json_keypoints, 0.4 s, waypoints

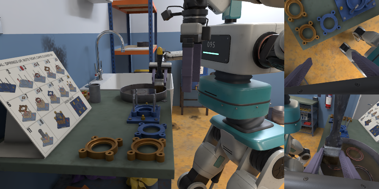R 221 -341 72, 38 82 -44, 91 -41 2, 50. L 319 164 187, 1 0 -100, -65 -76 -1, 128. Base. Camera 648 726 331, -28 -92 -27, -95 30 -2
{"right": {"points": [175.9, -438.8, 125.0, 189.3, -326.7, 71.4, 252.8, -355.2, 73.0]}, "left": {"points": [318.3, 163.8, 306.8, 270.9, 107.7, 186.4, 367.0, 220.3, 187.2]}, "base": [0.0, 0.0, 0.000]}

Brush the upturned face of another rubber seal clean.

{"right": {"points": [222.7, -459.2, 124.8, 237.0, -347.9, 72.7, 291.7, -372.1, 70.5]}, "left": {"points": [319.2, 162.9, 306.5, 271.7, 106.9, 186.1, 367.8, 219.5, 186.9]}, "base": [0.1, -0.1, 0.000]}
